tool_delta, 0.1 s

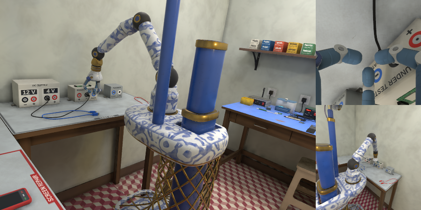R -369 349 1343, -11 99 10, -78 -15 61, 20, tips 0 -18 133, 16 9 133, -15 9 133. Base. Camera 417, 3 27 96, 99 -12 0

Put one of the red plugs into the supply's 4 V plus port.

R462470483501502485501t500500500i500499500m500500500
